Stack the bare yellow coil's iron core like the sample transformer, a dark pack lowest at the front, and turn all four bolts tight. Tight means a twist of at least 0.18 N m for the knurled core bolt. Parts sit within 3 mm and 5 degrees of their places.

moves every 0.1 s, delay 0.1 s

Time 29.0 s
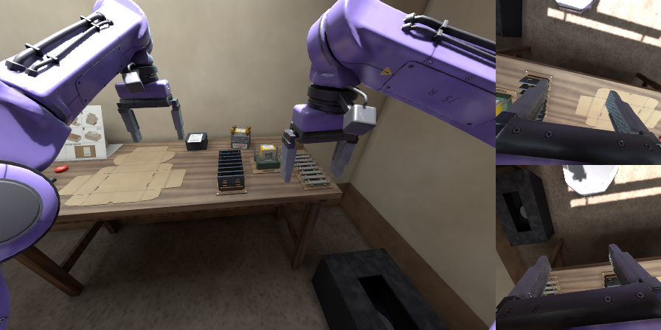C534 R531550315500600500401500484094e598529277 L443546348500600500401500484094e437529274

hold
R500498500 L500498500
R500495500e500495500 L500495500e500495500
R500488500e500488500 L500489500e500488500
R500481500e500481500 L500481500e499479499
R500474499e500474500 L500474500e500475501
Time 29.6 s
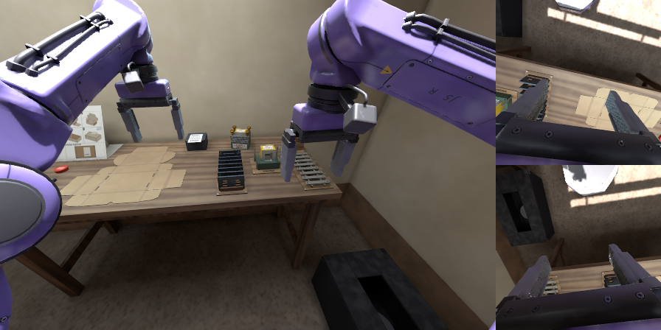C534 R531550316500600500401500484094e597528277 L443546348500600500401500484094e437528273

R500468499e499469499 L500467500e502476504
R500463499e498466498 L500463500e505478508
R500464500e498466498 L500464500e504476506
R500466500e499467499 L500466500e503474504
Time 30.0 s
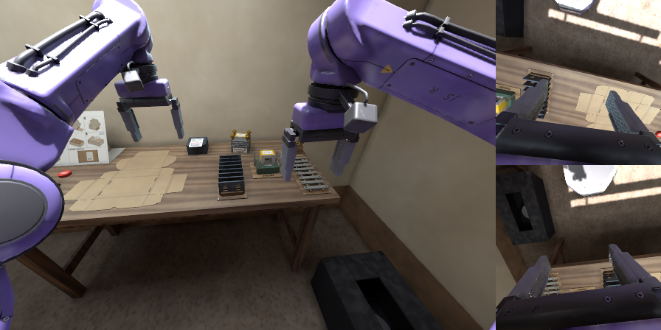C534 R531550315500600500401500484094e597528277 L443545348500600500401500484094e437530275

R500468500e499469500 L500468500e501471502
R500469500e500469500 L500468500e500470501
R500468500e500469500 L500468500e500469501
R500468500e500468500 L500468500e500469501
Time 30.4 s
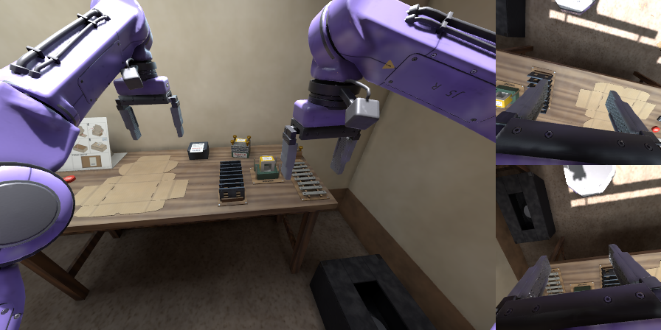C534 R531549315500600500401500484094e597528277 L443544348500600500401500484094e438531276

R500468500e500468500 L500468500e500469501
R500468500e500468500 L500468500e500469500
R500468500e500468500 L500468500e500469500
R500469500e500469500 L500469500e500468499
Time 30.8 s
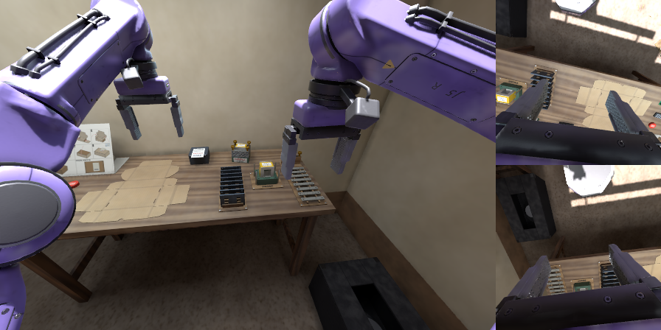C534 R531549316500600500401500484094e597527277 L443544348500600500401500484094e438530276

R500470500e500469500 L500469500e499468499
R500470500e500469500 L500469500e499467499
R500469499e500469500 L500468500e500468499
R500469499e500469500 L500469500e500467499
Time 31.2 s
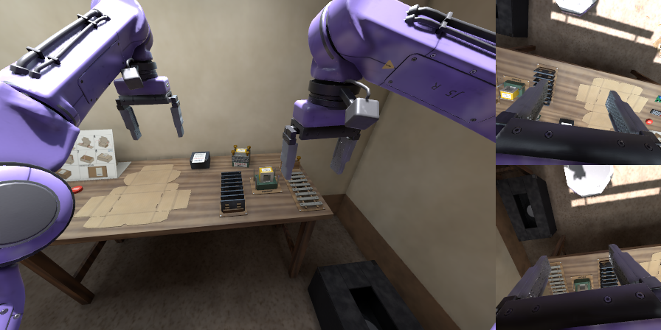C534 R531549316500600500401500483094e597528277 L443544348500600500401500484094e438531276

R500469499e500469500 L500469500e500468499
R500471500e501470501 L500471500e498465497
R500475500e502473503 L499475500e496461492
R499481500e502479503 L499481500e496468493
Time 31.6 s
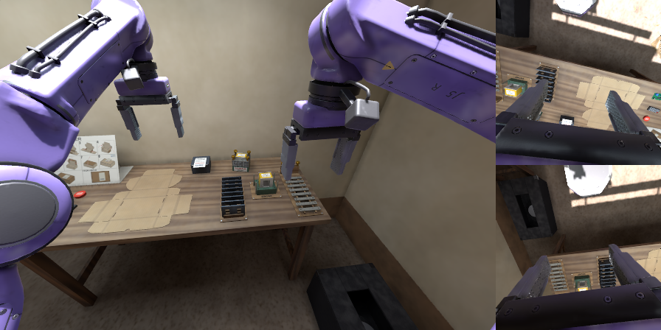C534 R531549315500600500401500484094e597528277 L443544348500600500401500484094e438531275

hold
hold
hold
hold
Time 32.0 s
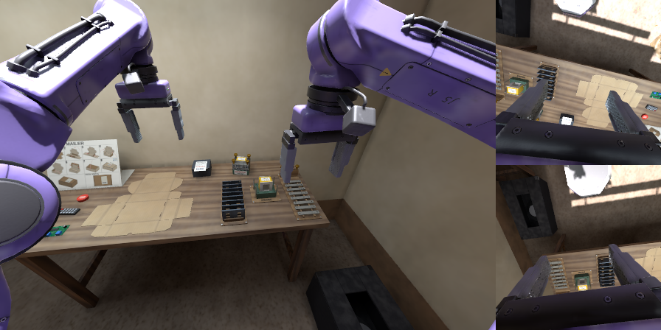C534 R530551315500600500401500484094e598529278 L443546348500600500401500484094e437529274

hold
hold
B500500499
B500500490
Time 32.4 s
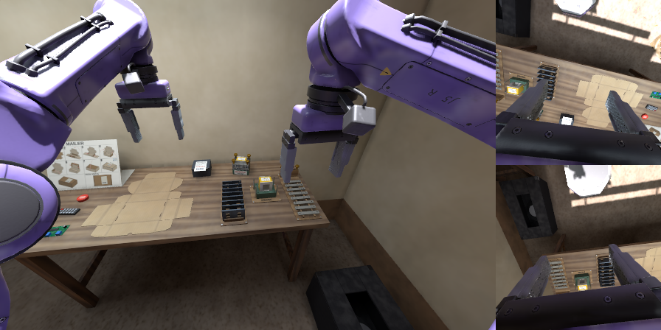C534 R530551315500600500401500484094e597529277 L443546348500600500401500484094e437529274

B500500474
R502500500 L502500500 B500500455
B500500441
R505500500 L505499500 B500500432
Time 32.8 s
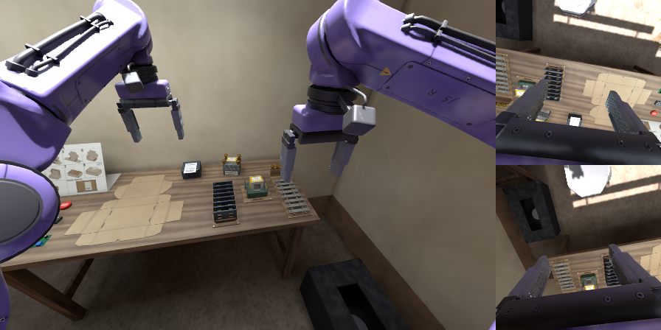C534 R531550315500600500401500484094e597529279 L443546348500600500401500484094e436529272

L504499500 B500500430
B500500434
B500500444
B500500459
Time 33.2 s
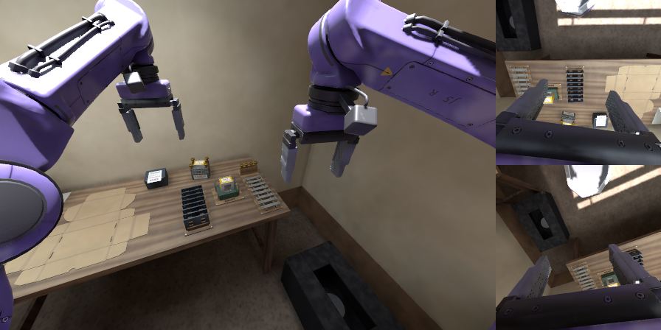C534 R531551315500600500401500484094e596529279 L443546348500600500401500484094e435530272

B500500479
L497500499 B503500494
R497500500 B512500501
B523500501
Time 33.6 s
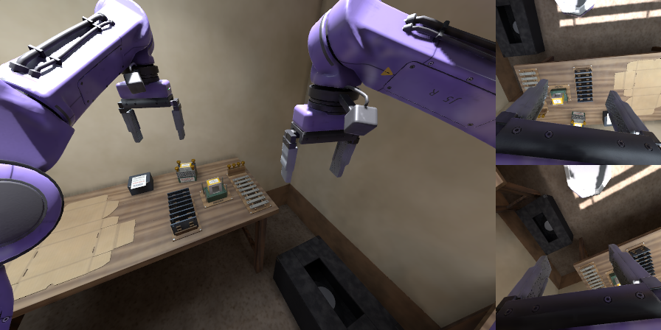C534 R531550316500600500401500484094e597529278 L443545348500600500401500484094e436529275

B535500501
B545500501
B554500501
B561500501
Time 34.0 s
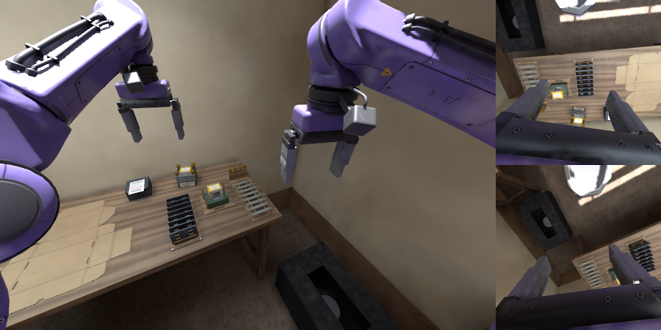C534 R531551315500600500401500484094e597529278 L443546348500600500401500484094e437529274

B567500501
B571500501
B573500501
B573500501
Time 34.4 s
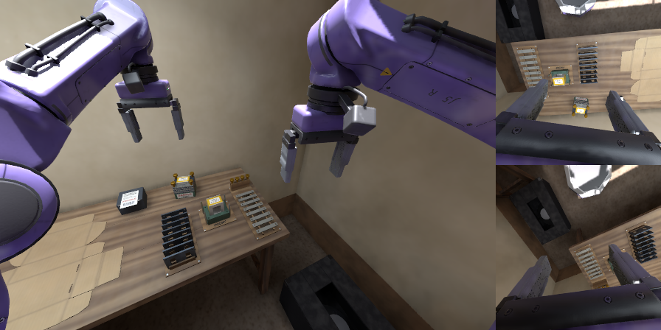C534 R531551315500600500401500484094e598529278 L443546348500600500401500484094e437529274

B572500500
B568500500
B563500500
B555500501
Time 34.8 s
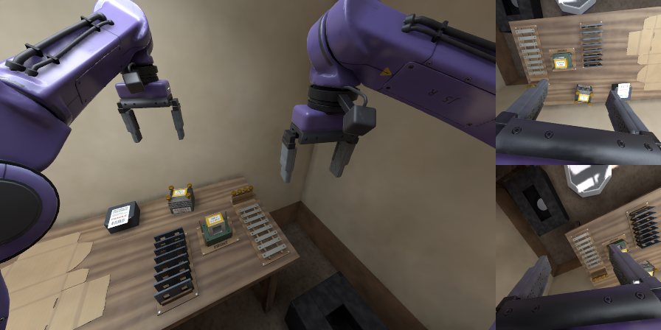C534 R531551315500600500401500484094e598529273 L443546348500600500401500484094e437529270

B546500501
B536500501
B525500500
B513500500
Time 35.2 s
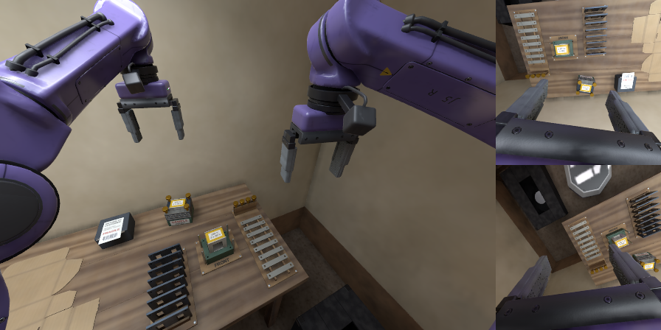C534 R531551315500600500401500484094e598529275 L443546348500600500401500484094e437529271

B504500504
B500500516
B499500533
R498499500 L497500499 B500500550
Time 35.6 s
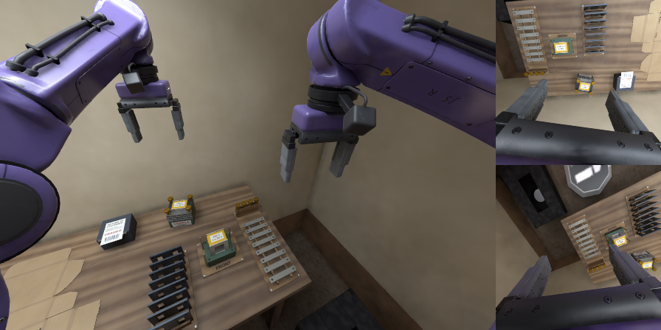C534 R530551315500600500401500484094e598529277 L443546348500600500401500484094e437529275

R496500503 B500500563
R495500503 L494501502 B500500572
B500500576
B500500576
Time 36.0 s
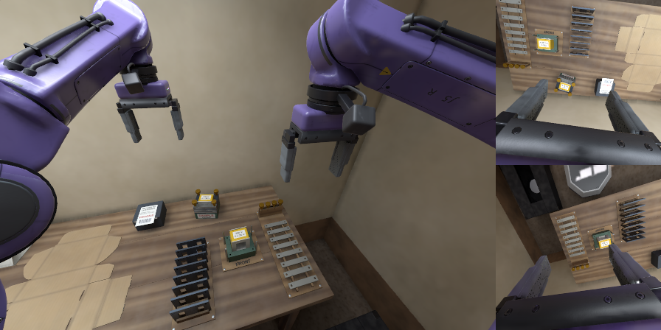C534 R530551316500600500401500484094e599529274 L443546348500600500401500484094e438529274

B500500571
B500500563
B500500550
L502501501 B500500534
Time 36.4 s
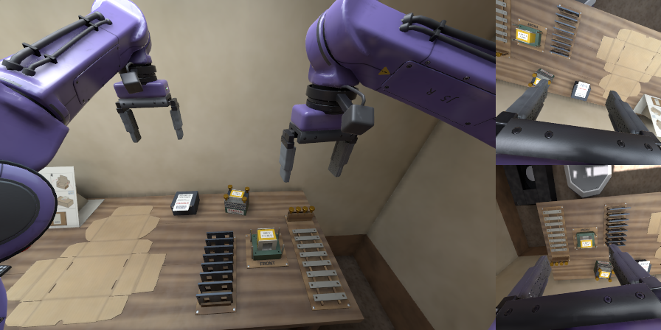C534 R530550316500600500401500484094e599529276 L443546348500600500401500484094e438529275

R502500500 B500500517
R503500499
R504500499 L504499500
L503499500
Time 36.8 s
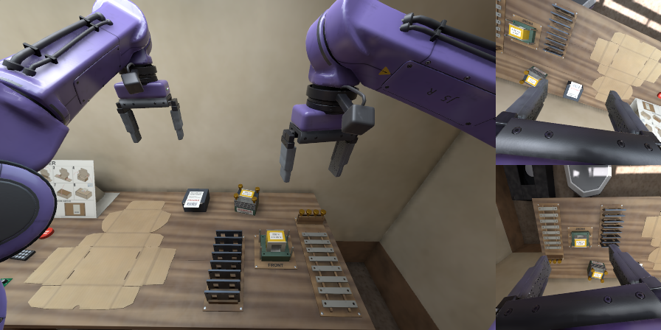C534 R530550316500600500401500484094e597529277 L443546348500600500401500484094e436529273

hold
R499500500
hold
hold
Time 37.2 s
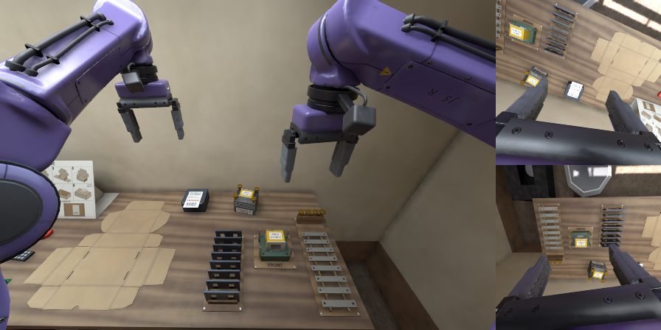C534 R531551316500600500401500484094e598529277 L443546348500600500401500484094e437529273

hold
hold
hold
hold
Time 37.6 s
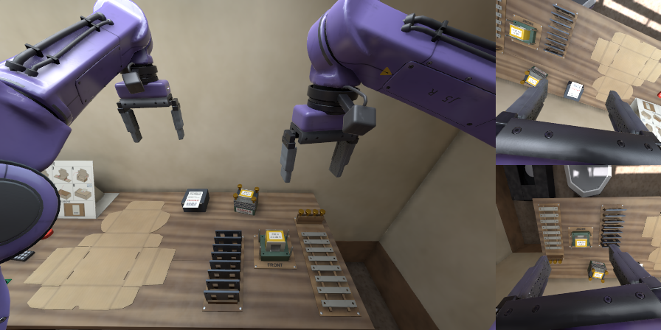C534 R531551315500600500401500484094e597529277 L443546348500600500401500484094e437529274

R501510507495502505460 L504512506500502493460
R504521515490504511460 L511525513500505486460
R507535525483507520460 L520543522500508476460
R508545533479509526482 L527555530500510469474
R506550536477511532500e532558520 L534563534502510464500
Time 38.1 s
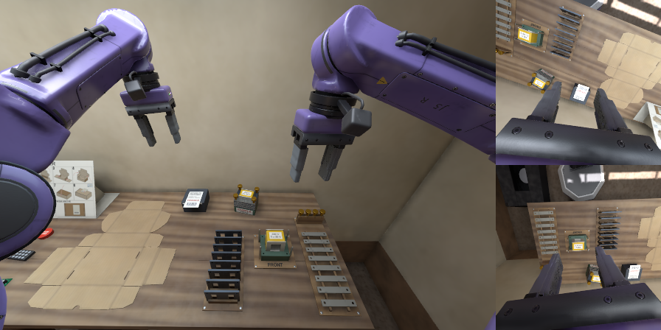C534 R532556320488599490402487488039e603537282 L447553352514599500402514488040e433531276

R503550536477513535500 L540565535504509461500
R500544533480515538500 L545563533507506461500
R497537530483516539500 L550561530509503461500
R495529529487518541500 L556558527510499462500
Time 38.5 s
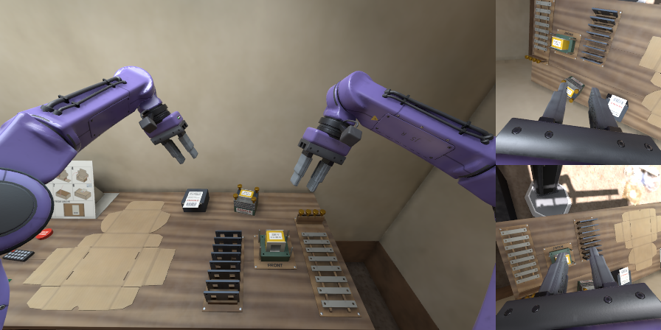C534 R532569328458587473410458504037e609550285 L456570360546589499411546497036e426536278

R495521530490520541500 L561555524511496462500
R496513532493522541500 L566551521512491463500
R498505535495525540500 L570546516513487465500
R501498537497527538500 L573539508513482467500
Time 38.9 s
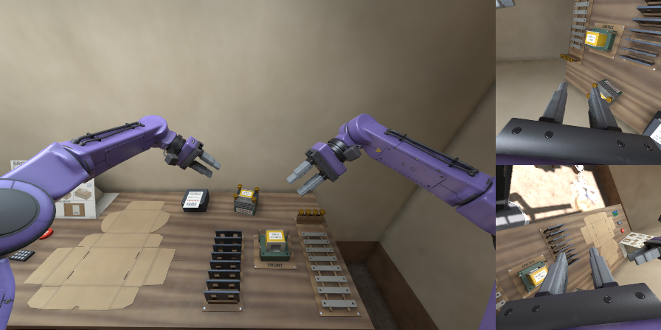C534 R531577337423558475437427526037e617563282 L474587368576565507435576502036e420544281

R505492538499530536500 L574531500512477470500
R511489539500531533500 L569522491509473474500
R516487538501532529500 L562515482506470479500
R520488536501531525500 L549510474501469485500
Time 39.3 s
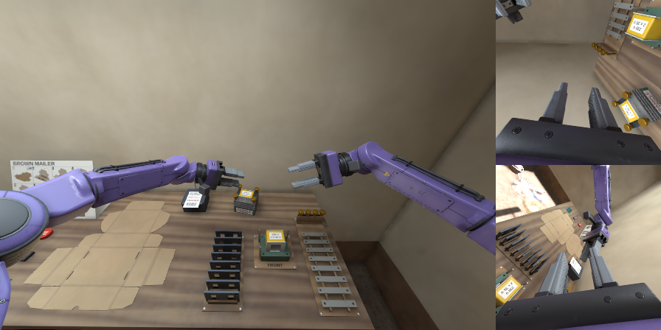C534 R531576348403524498478412541037e623572275 L496597370589535530463593503036e413550282

R522489533500530520500 L534508467496471491500
R523490531499528517500e508509483 L519506465492472495500e463606493
R526492530498529515500e509510478 L504506463489472498500e476595490
R533495532497533515500 L490510460485468501500e487564490
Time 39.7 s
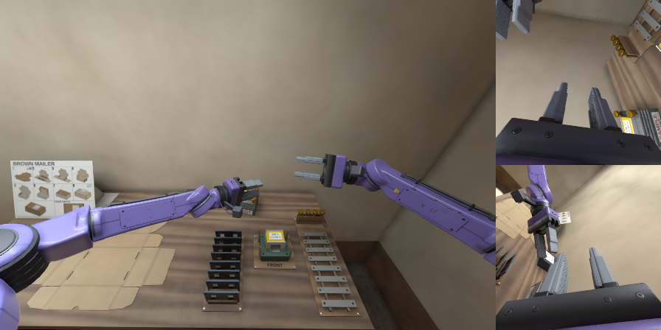C534 R537573359404501528512410542037e627576268 L510601362580524555476597493036e400572282

R543502532494538513500 L480518456479466503500e492533492
R551511530490542510500 L472529451474467506500e495508495
R550519523487540506500 L470536452472471508500
R542524514485533502500 L472537458474478508500
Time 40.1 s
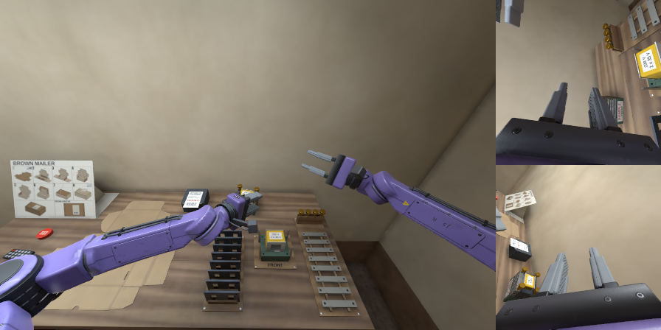C534 R550573370424491565541417536037e630580258 L505607348556540572480591464036e395587279

R532526506486526499500 L475535466478483508500
R526525502486521498500 L479532472480487507500
R524528499486519497500e502484484 L480532474480488507500e501491502
R525539491480519493500e501479482 L477540468475487509500e501494502
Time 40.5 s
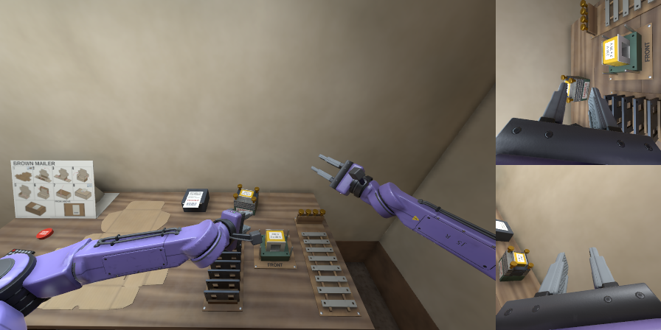C534 R560580372443500582551421535037e631580253 L499616338541558570482581443036e395585279

R526554481474519489500 L472548460469486511500
R523567469468517486500 L469556453464485512500
R518575458465513483500 L468558450462485513500
R512577449463508482500 L469558448460485513500
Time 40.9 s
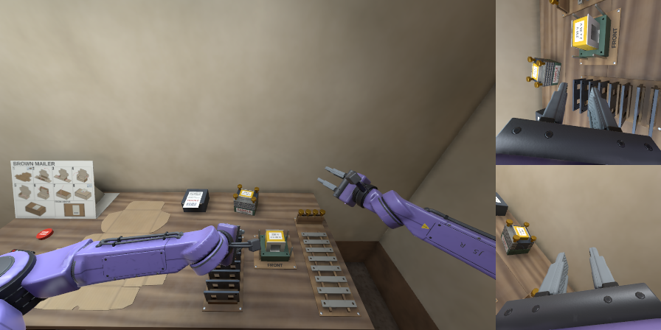C534 R568596367464527589552427544037e632572246 L490631326523582552486556419036e395584280

R508577443463504481500 L471555449460486513500
R506575438463500482500e498482491 L475548453463487512500
R505572434464496482500e497484495 L480540459468489511500
R506569431464493483500e497484497 L486529469475492508500
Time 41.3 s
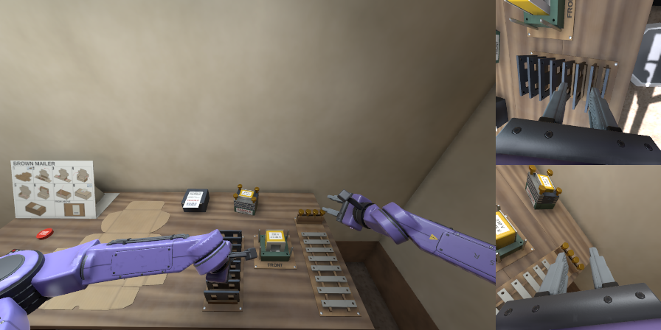C534 R571615353475559577543436563037e631568243 L483645313509597523493524403036e397585280

R507567429465490483500 L490520479483495506500
R509565429465489484500 L494511488490497503500
R512564428466487484500
R516563428466486485500
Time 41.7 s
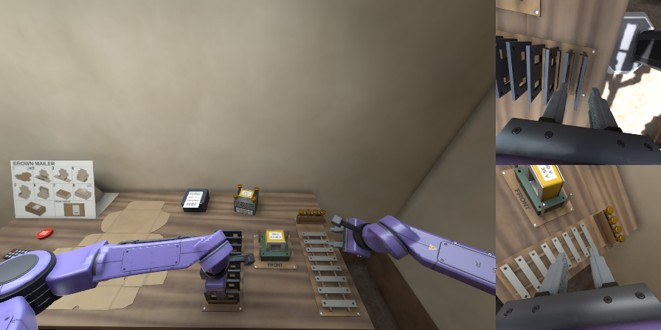C534 R573636333484586549527456586037e631564242 L479652305500600502499502400036e399587281

R519561430468485486500e499500513
R521555438472487487500e500502514
R521547447477488489500e499503514
R517535461483491492500
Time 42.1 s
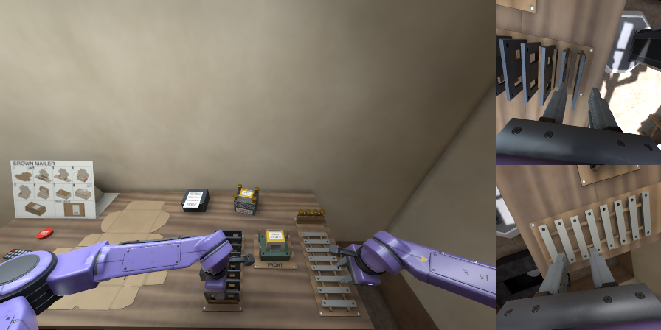C534 R579656310494599514508487599037e630564246 L479653305500600500499500400036e399587281

R512524473488494494500
R507514485
hold
hold
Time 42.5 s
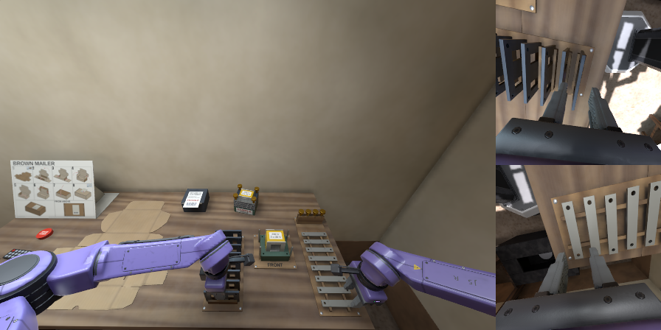C534 R583663302499600501501499600037e630564248 L479653305500600500499500400036e399587281

hold
hold
R512508501500500500492 L499507500500500500490
R521517501 L498514501
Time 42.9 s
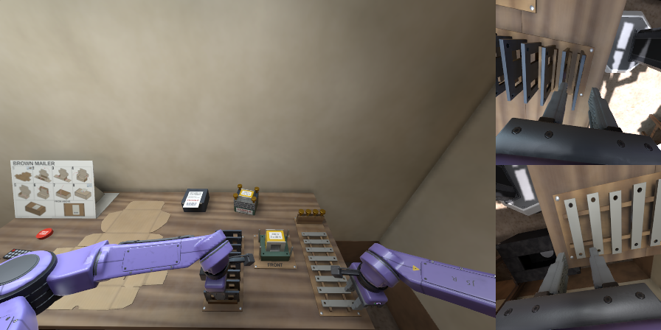C534 R583664302500600500501500600037e631565248 L479653305500600500499500400036e399587281

R521525501 L498520501
R513529501 L499522501
R506528500 L499522500
R503525500 L499521500
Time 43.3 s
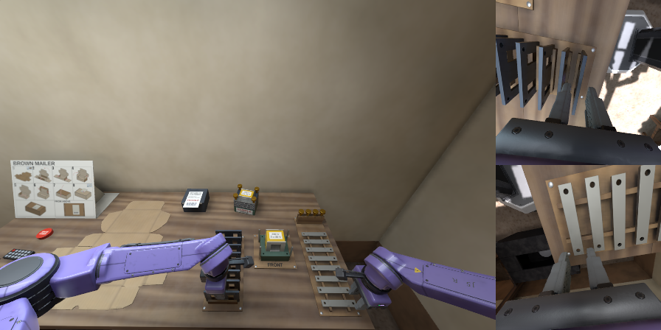C534 R588670302500600500501500600029e631567249 L478658305500600500499500400026e399590281

R503517500 L499516500
hold
R501504500500500500500
R500501500500500500472 L500501499500500500474
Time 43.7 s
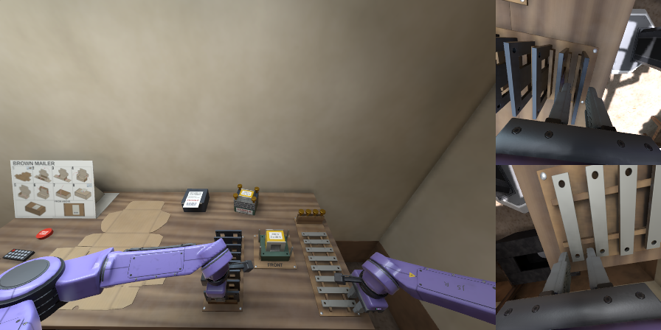C534 R589676302500600500501500600029e631569250 L478663305500600500499500400026e399592281

hold
R500500500
hold
L500500500
hold
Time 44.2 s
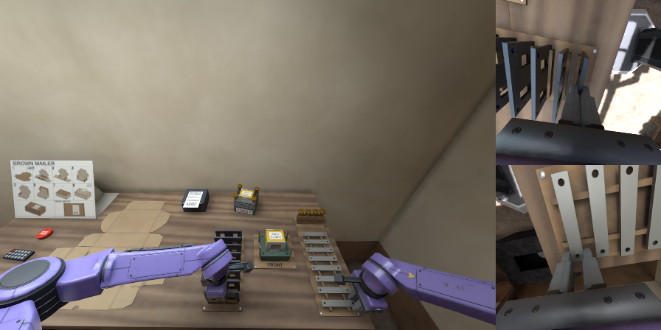C534 R589676302500600500501500600019e631570250 L478663305500600500499500400006e399592281

hold
Le499513496
Le500527492
Le499541486
Le501548483
Le504550481
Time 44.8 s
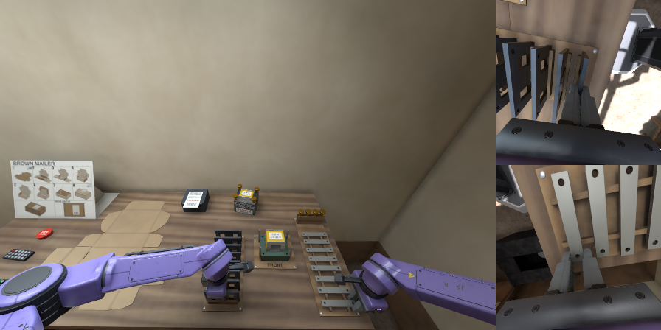C534 R589676302500600500501500600019e631570250 L478663305500600500499500400006e399601278

Le507550479
Le511549478
Le514547477
Le516544477
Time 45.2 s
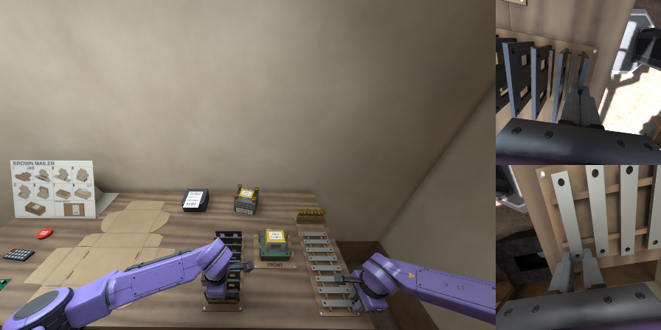C534 R589676302500600500501500600019e631570250 L478663305500600500499500400006e401616272

R500498500 L500498499e517538479
R499483501 L500486499e512520491
R497465504 L502471499
R489448517e498485494 L517459497503500500500
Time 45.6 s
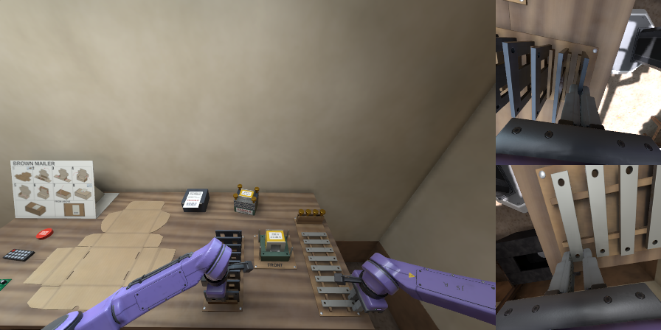C534 R589674302500600500501500600019e631568249 L478662305500600500499500400006e405624267

R479440531 L537456495507500500500
R469440546 L559464493512500500500
R461446556 L575476495517500500500e557492531
R455458562e492562552 L582489500523500500500e564498524
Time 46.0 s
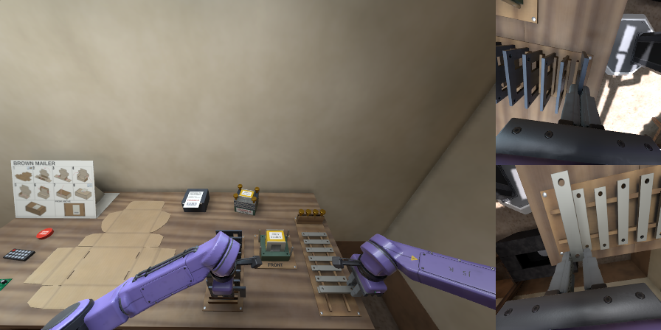C534 R584658311501600500500500600019e631571253 L489650304500600507500507400006e415620277

R447471566 L581497505529500499500
R441483567 L571503510535500499500
R436492568 L558506514540501499500
R435497568 L543508516544501499500e532503501
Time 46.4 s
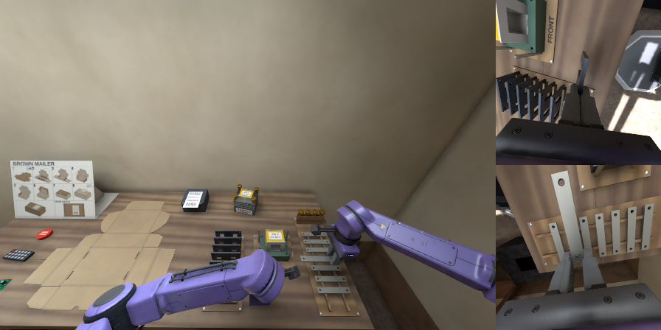C534 R568649330500600499501501600019e624590272 L511650305499594535500535406006e432619281

R435500568 L533509518545501499500
R440501563 L526511518546501498500
R446501556 L522514519546501499500
R458501544 L518519520546501499500e520509492
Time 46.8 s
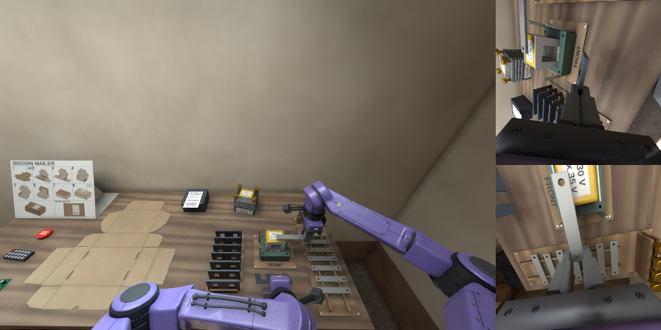C534 R550649350500600499501501600019e607598292 L522653311499569573500573431006e440620281

R470501532 L514524521545501500500e521516486
R482501519 L510526519541501500500e520519483
L507526517537502500500
L505521512528502500500
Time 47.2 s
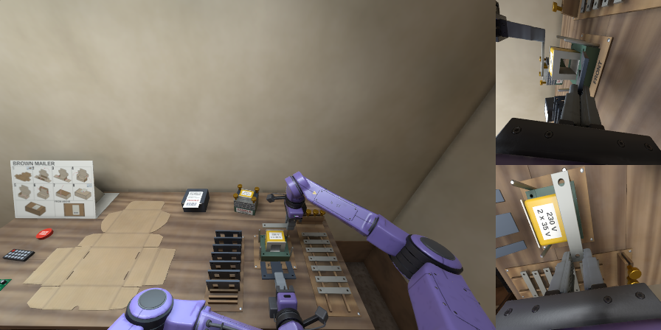C534 R541649359500600499501501600019e599599299 L526659317499535594500594465006e445623278

L502516508520502500500
L501509505512501500500
hold
hold
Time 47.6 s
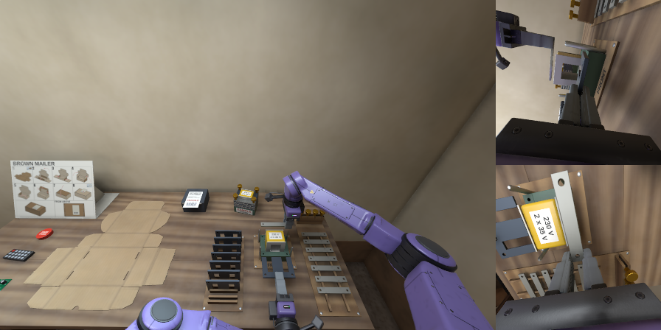C534 R540649360500600500501500600019e598599299 L527664320501510599500599490006e450626274

hold
hold
hold
R500504499500500501500 L499503503502500500500
R500511499 L499505508503500500500
